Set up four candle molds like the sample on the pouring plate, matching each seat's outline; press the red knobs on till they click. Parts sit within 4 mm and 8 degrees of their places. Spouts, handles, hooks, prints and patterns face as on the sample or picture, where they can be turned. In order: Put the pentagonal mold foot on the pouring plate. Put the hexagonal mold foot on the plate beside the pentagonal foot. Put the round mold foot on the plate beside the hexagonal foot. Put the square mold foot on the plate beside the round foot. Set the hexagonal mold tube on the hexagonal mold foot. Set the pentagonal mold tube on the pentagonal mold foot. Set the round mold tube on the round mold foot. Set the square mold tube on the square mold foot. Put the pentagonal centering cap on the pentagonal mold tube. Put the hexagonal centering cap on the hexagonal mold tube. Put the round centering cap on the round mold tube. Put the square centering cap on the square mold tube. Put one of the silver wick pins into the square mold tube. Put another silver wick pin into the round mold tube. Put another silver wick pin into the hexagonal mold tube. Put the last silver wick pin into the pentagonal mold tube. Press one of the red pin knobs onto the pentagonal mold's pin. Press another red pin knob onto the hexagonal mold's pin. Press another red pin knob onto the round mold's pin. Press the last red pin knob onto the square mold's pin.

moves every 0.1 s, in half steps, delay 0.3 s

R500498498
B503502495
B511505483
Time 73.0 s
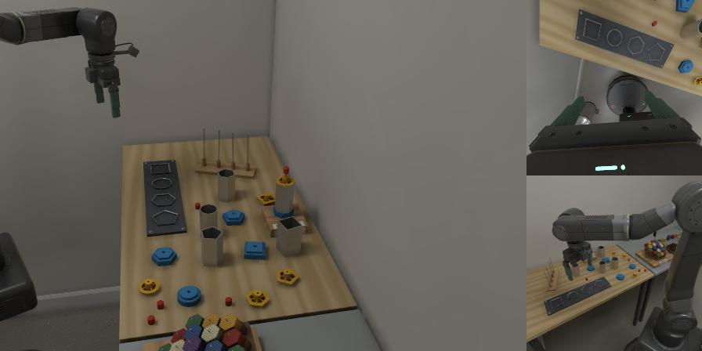C530 R396643584500600500558500418110e340562514

B522510467
B532515452
B540518440
B544520433
B546520431
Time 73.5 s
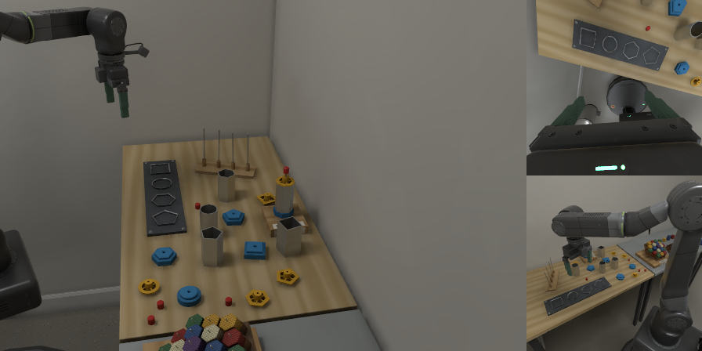C530 R409642584500600500550500414110e347562519

B544519433
B540517440
B532514451
B522510465
B511505481
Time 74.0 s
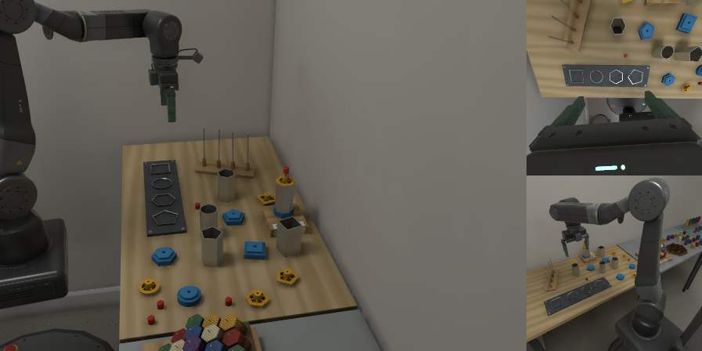C530 R445643580500600500528500404110e368562532

hold
R496498498
hold
hold
hold
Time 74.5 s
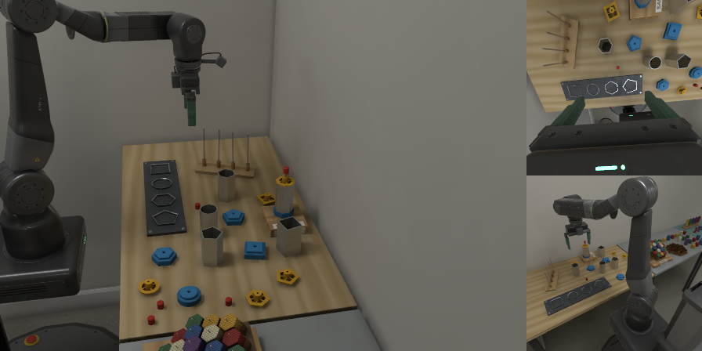C530 R454642576500600500521500402110e374562534

hold
R498498498500500500468
R502506496
R510516493500502500500
R523534485
R537554478500504500500
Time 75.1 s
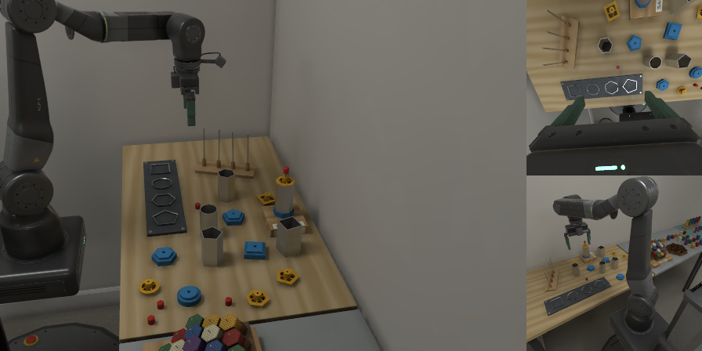C530 R454642577500600500522500402109e375562535

R548570473500506500500
R554578469500506500500
R554580467500506498500
R554580467500508498500
R552580469500508498500
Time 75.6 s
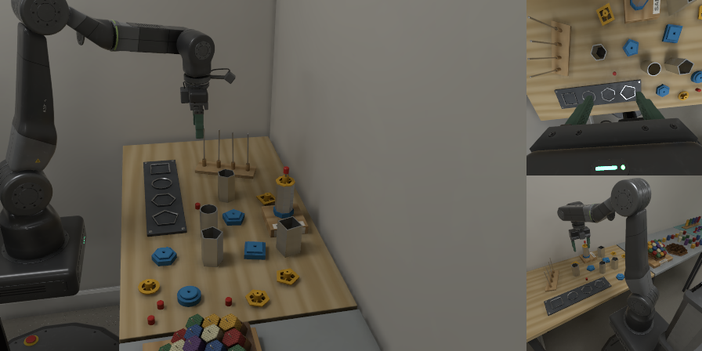C530 R463656572499600500518500402078e385565539

R554580469500506500500
R550582469500506500500
R546586473500506498500
R535586478500504498500
R525586483
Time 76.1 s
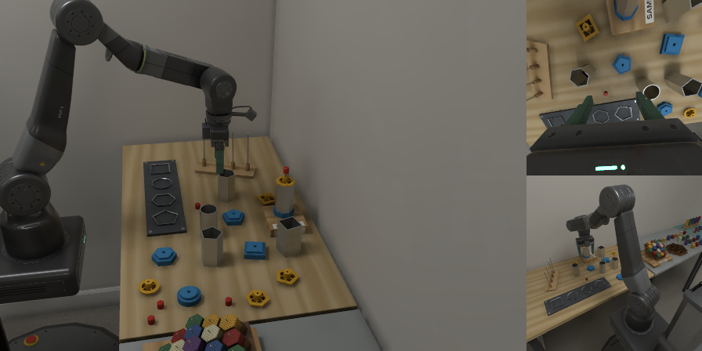C530 R478678563499600500512500401078e404573543

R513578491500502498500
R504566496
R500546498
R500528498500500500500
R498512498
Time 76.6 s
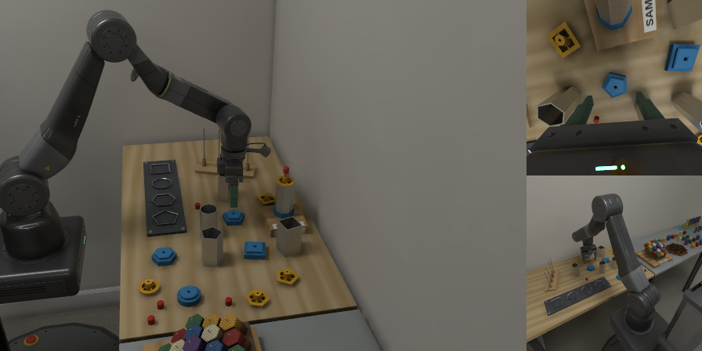C530 R486701559500600500509500400078e417582547

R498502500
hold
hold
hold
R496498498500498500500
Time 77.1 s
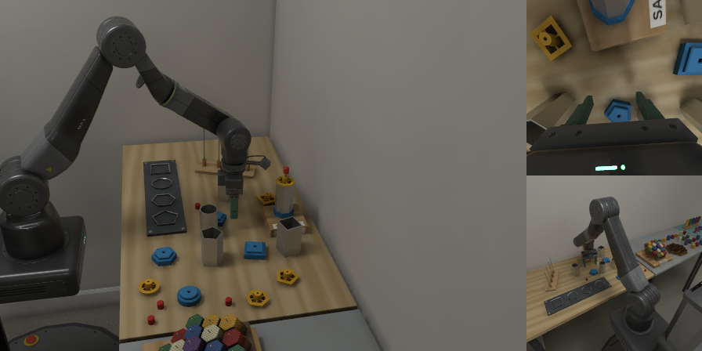C530 R486706559500600500508500400078e419584548

R494498498500494500500
R490498497500486500500
R486500495500476500500
R482500495500470500500
R480498495500466500500
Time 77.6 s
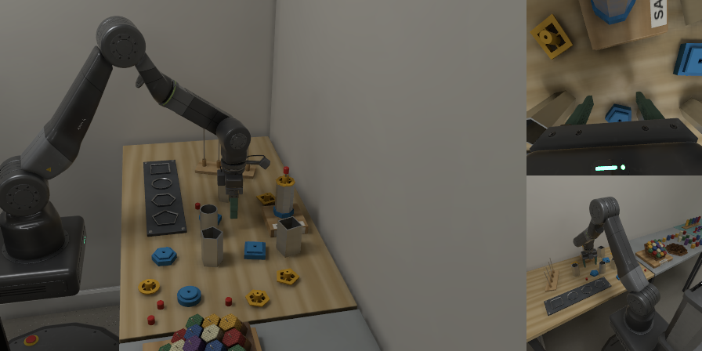C530 R485706559500600500512500401078e419583548

R478498495500466500500
R478498493500466500500
R478498493500466500500
R480498493500468500500
R482498495500472500500
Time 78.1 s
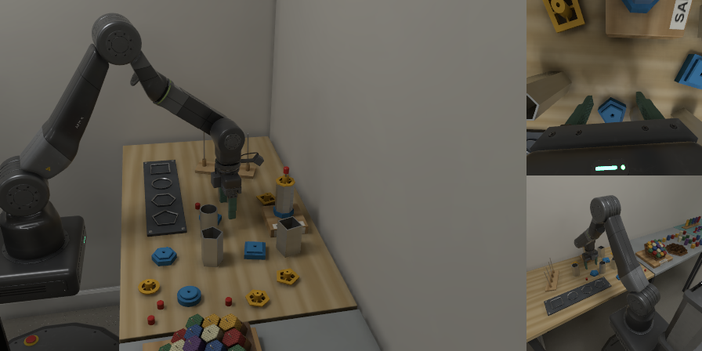C530 R481706558500600500540500408078e416581547

R484500497500478500500
R490500497500486500500
R494498498500492500500
R496498498500494500500
hold
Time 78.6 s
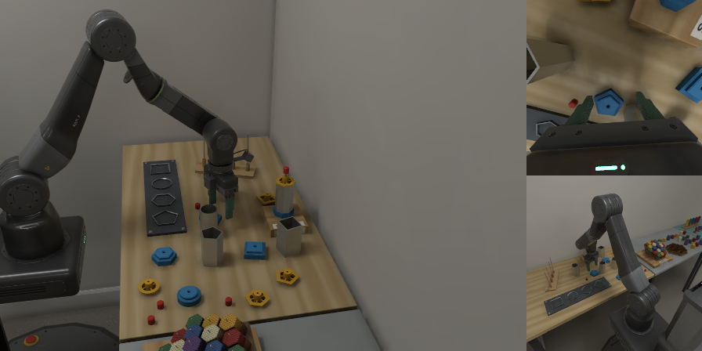C530 R476706557500600500562500421078e414580546

hold
hold
R496498500500498500500
R494498500500494500500
R492498498500486500500
R490500497500476500500
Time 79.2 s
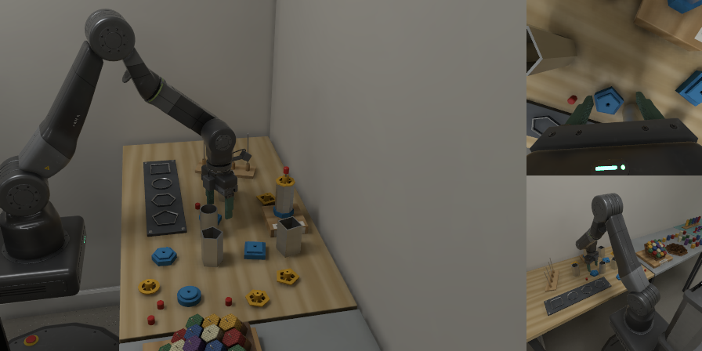C530 R476706556500600500565500424078e414580546

R486498499500470500500
R484498499500466500500
R484498499500464500500
R484500499500464500500
R484500499500466500500
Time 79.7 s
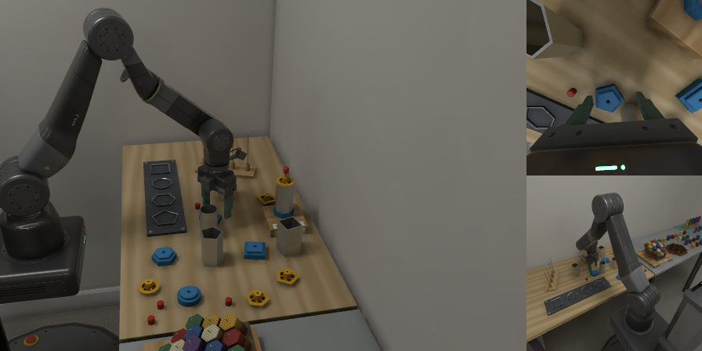C530 R473706556500600500578500438078e412578546

R484498497500468500500
R486498497502472500500
R490498497502478500500
R494498500500484500500
R494498500500490500500
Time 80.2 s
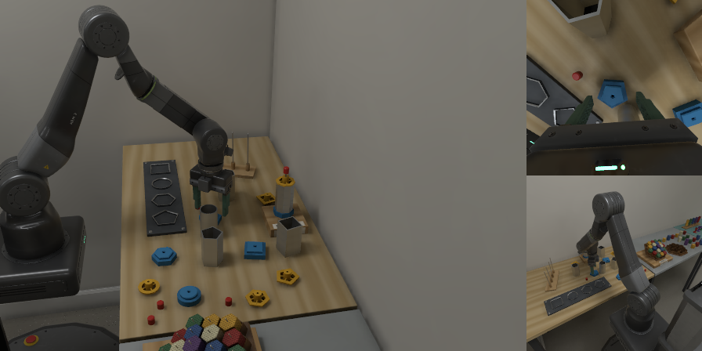C530 R469706556500600500594500465078e410577546

R496500500500494500500
hold
R498498498
hold
hold
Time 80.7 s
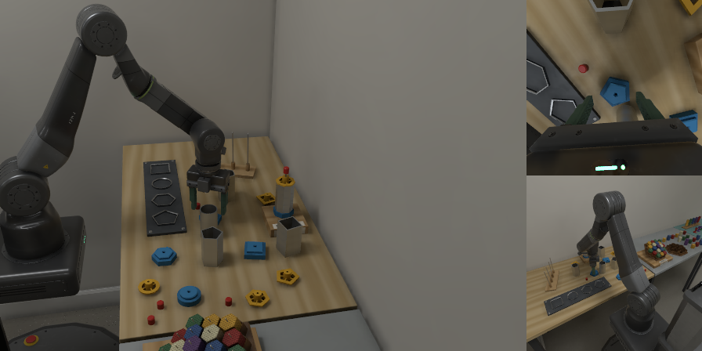C530 R468706556500600500597500476078e410577546

R498508500500502498500
R498522500
R498532500500502500500
R500532500500502500480
R498524500
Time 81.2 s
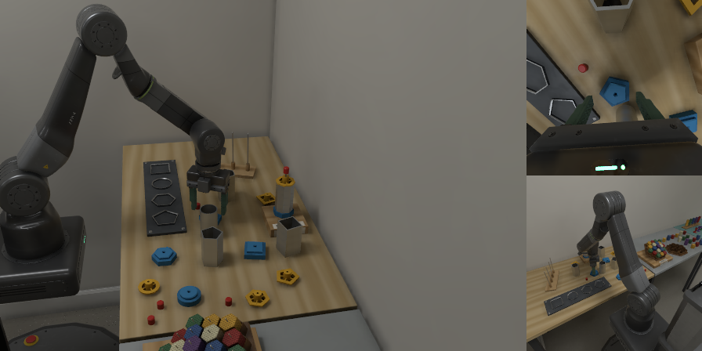C530 R468708556500600500597500475078e411578546

R498512500
R498504498
hold
R498500498500500500494
hold
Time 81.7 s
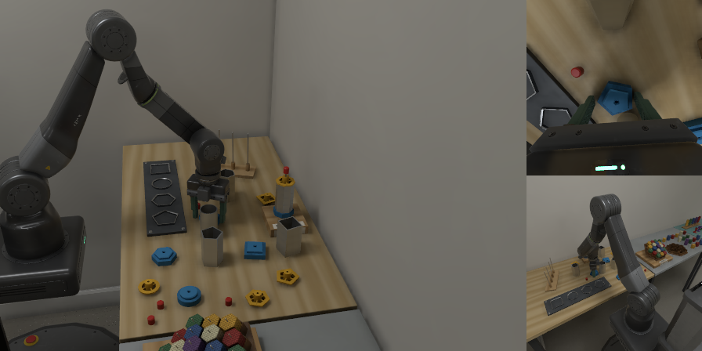C530 R468714556500600500597500475062e414580548

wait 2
R498498498
R496484498500500500509
R486468497500498500500
R462456498500494500500
R436454496500490500500
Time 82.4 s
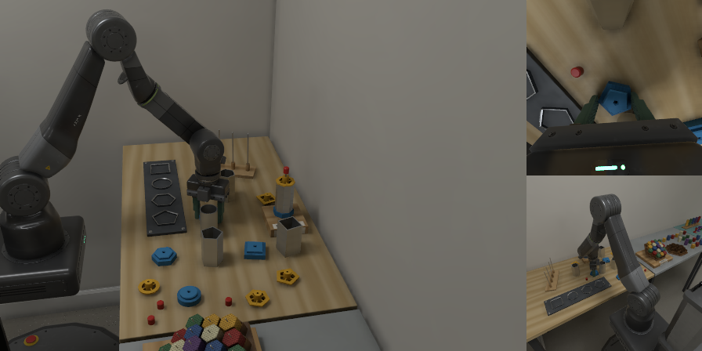C530 R468714556500600500597500475058e413580548

R410462493500488500500
R398474492500486500500
R402486492500486500500
R416496493500488502500
R440508494500492502500
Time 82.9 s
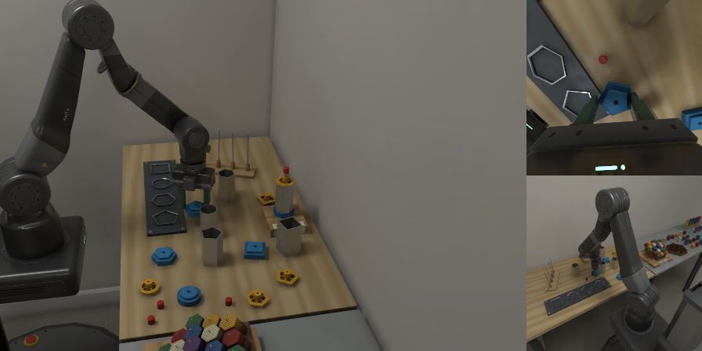C530 R453704555501600500598499482059e396570543

R464516498500496500507
R484516499500498500500
R494512500
hold
R500502500
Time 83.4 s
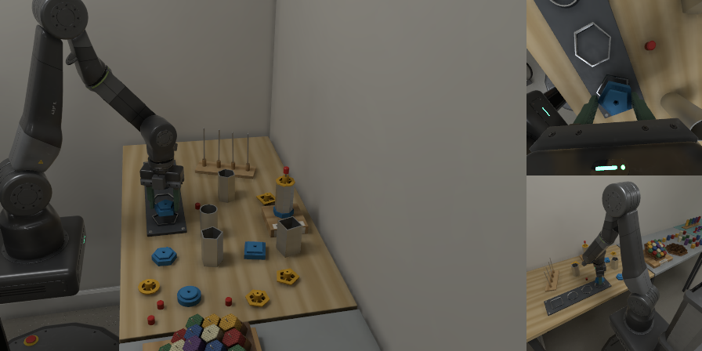C530 R436705553501600500599499490059e390567542

hold
hold
hold
hold
hold
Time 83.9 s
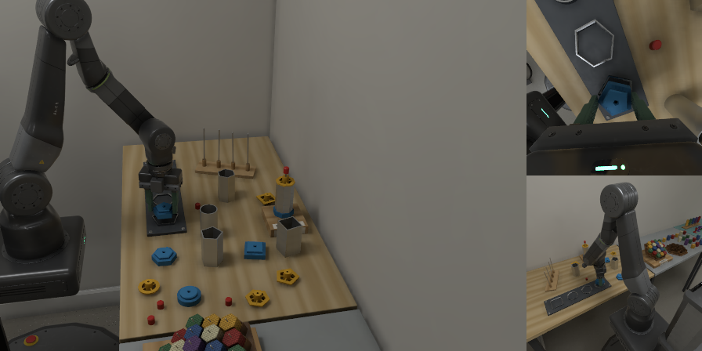C530 R436706554500600500600500490059e391568543

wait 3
R498500498
R500506500
R502514500
R502520500
R500520500
R498514500
R498508498500498500513
hold
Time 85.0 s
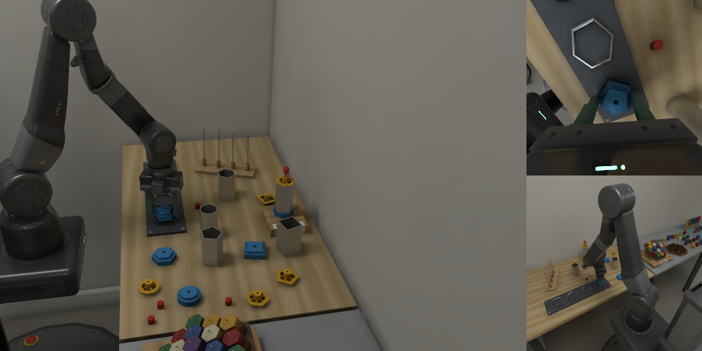C530 R437710554500600500600500490059e394570545

hold
hold
R498498500
hold
hold
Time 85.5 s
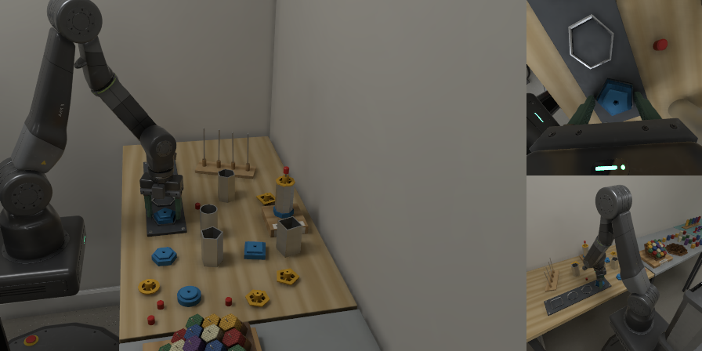C530 R437711554500600500600500491072e395570546

hold
R500492498
R500480498
R500468496500502500500
R498460492
R504462474500504500500
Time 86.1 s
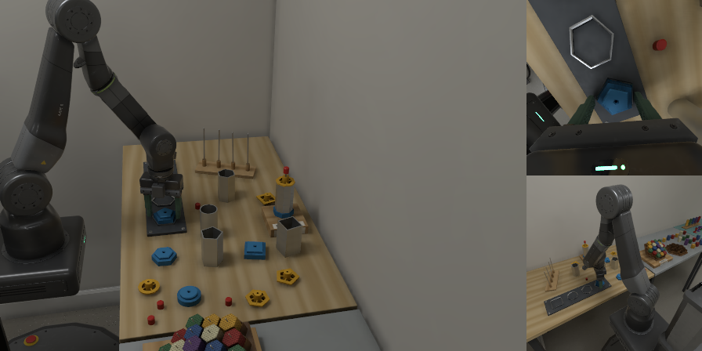C530 R437709554500600500600500491072e394569545

R509472446500508500500
R513482423500514500500
R514488407500516500500
R516492401500516500500
R516496399500518500500
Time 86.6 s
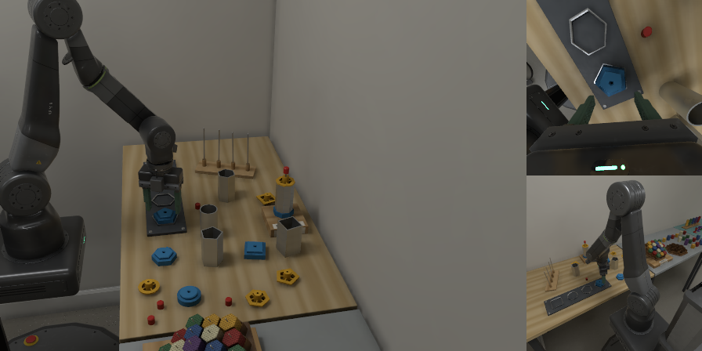C530 R438701543500600500599500485072e388565536

R514502405500516500500
R511506415498514500500
R510514434498512500500
R507522458
R503524478498504500500
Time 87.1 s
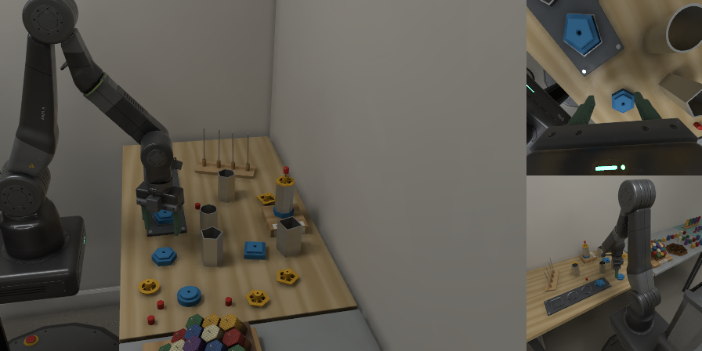C530 R442701518500600501595500470072e391566526

R500520492
R498512498
hold
hold
R500500502
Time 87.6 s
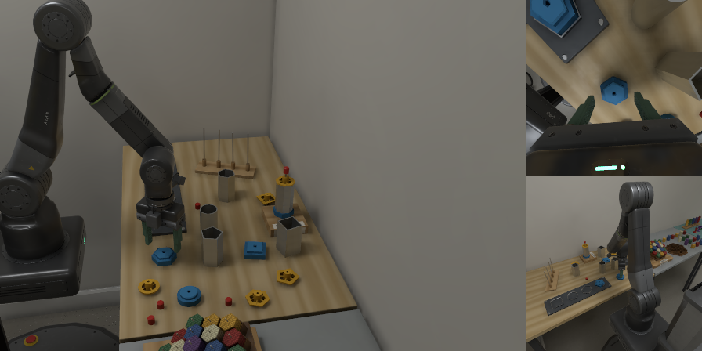C530 R443706512500600500594500467072e398568524

R500508502
R500522502502498500500
R500532500
R500534500500500500479
R500524500
R500512500
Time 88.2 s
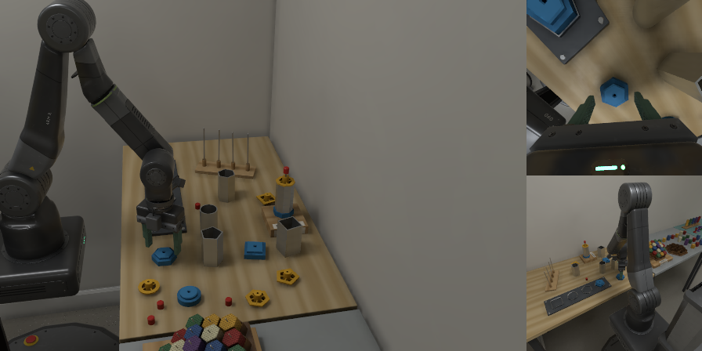C530 R443709512500600501594501467072e402570525

R498504500
hold
hold
hold
hold
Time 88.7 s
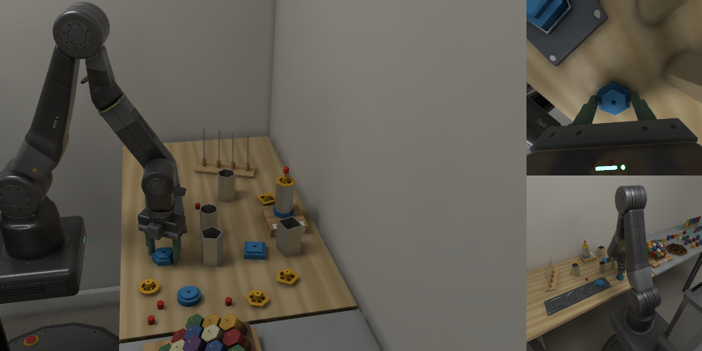C530 R444714512500600500594500467055e406572525

R498500500500500498497
hold
hold
R498496502
R498484504
R497468510
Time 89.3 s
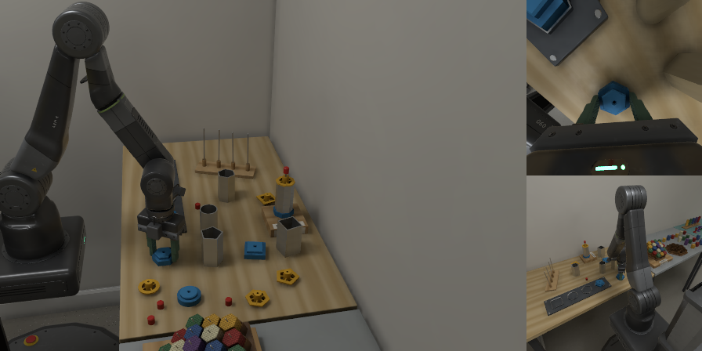C530 R444714512500600500594500467053e406572525

R494454530
R489446555
R485454581500498500500
R482466597
R480480605500498502500
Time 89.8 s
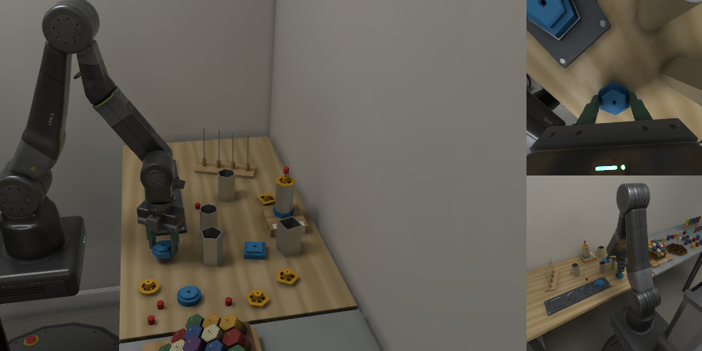C530 R443707517501600500594500467053e395567527

R480486607
R479494609502498500500
R479498609502498500500
R481500609
R482504607502498502500
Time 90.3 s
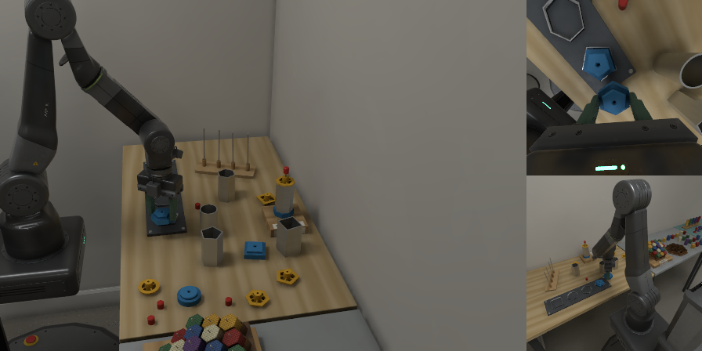C530 R438700543500600499595500468053e386565536

R482510597
R485516583
R489522557
R494526534
R497522514
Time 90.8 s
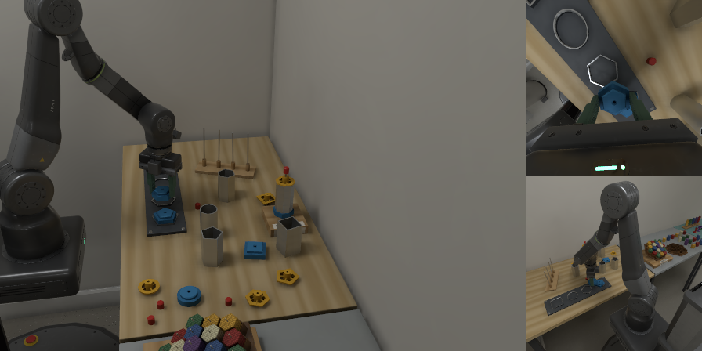C530 R433701571499600500595501470053e385567548

R498514502
R500506498
hold
hold
hold
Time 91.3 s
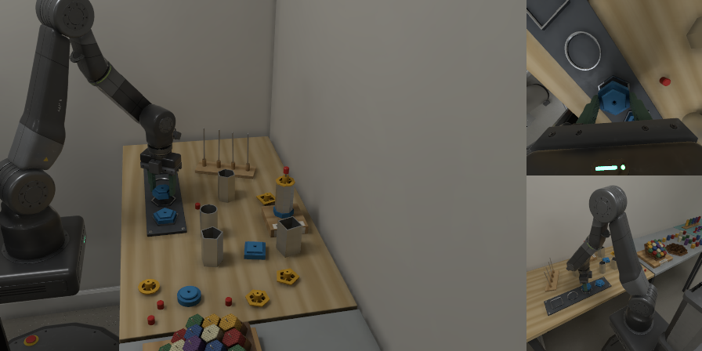C530 R432706577499600500595501470053e388570554

R498502498500498500500
R498510498
R498518500
R500520500
R500516498
R498512498500500500512
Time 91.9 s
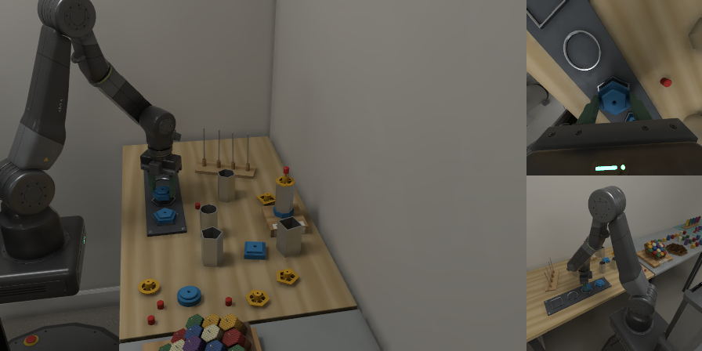C530 R432708577499600500596501471053e390571555

hold
hold
R500498498
hold
hold
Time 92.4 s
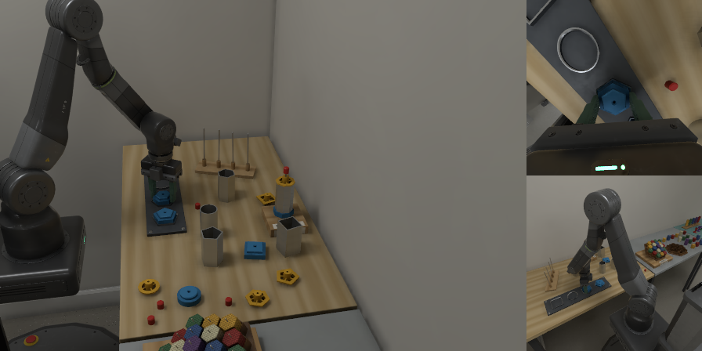C530 R432711577499600500596501471063e391572557

R498498498500500500506
R498490498
R500476500
R500464496
R503456486500502500500
R510456465500506500500
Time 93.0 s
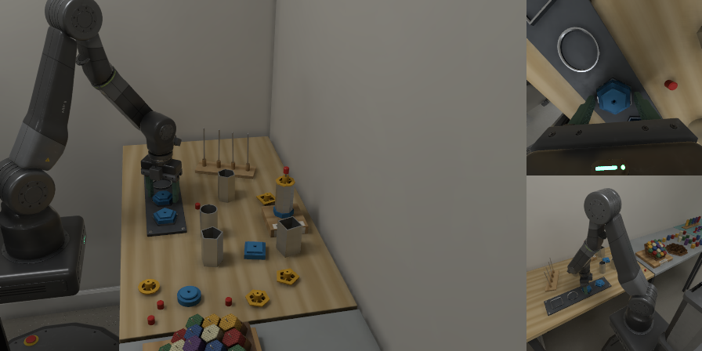C530 R432710577499600500596501471071e390571555

R520462437500510500500
R527472413500512500500
R530480402500514500500
R532486398500516498500
R532488396498516498500
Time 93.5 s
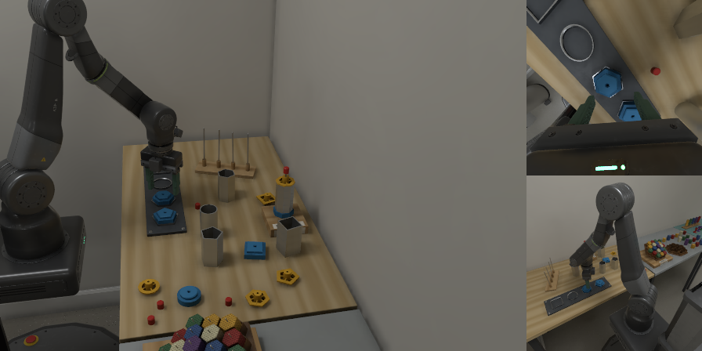C530 R435700568499600500594501466071e385566544

R532490396498514500500
R532494396498514500500
R534496396498516500500
R532496396498516498500
R532496396500516498500
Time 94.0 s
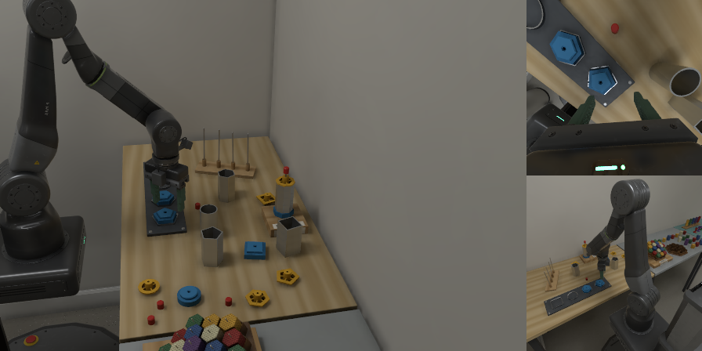C530 R444696540499600501588501453071e388565532

R532496396500516500500
R534500394498516500500
R534502396498516500500
R532504396498516500500
R532508396498516500500
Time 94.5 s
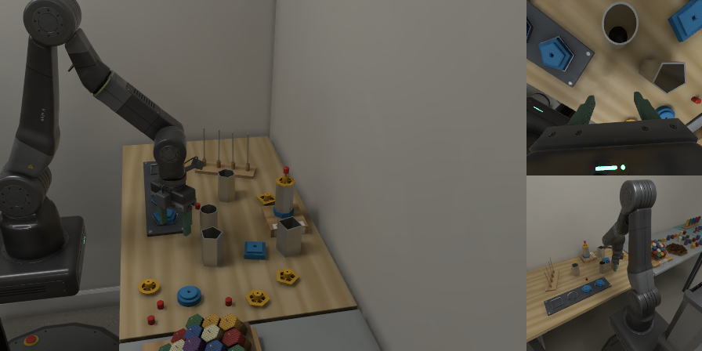C530 R453695513500600501581501441071e394567523

R532514402498514498500
R529522410498512498500
R522530429498510500500
R513538455500508500500
R505534478
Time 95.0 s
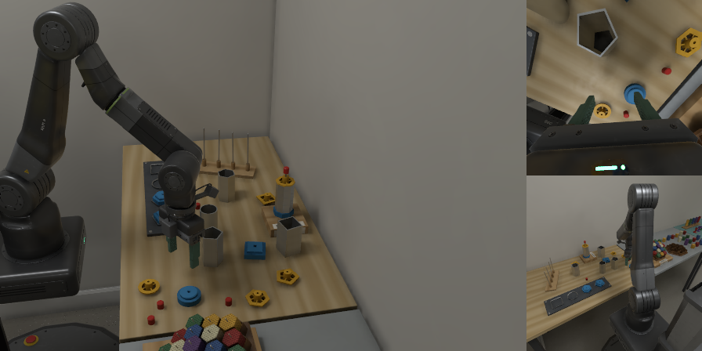C530 R461697486500600501572500430071e405572511

R502526492
R500514500498500500500
hold
hold
hold
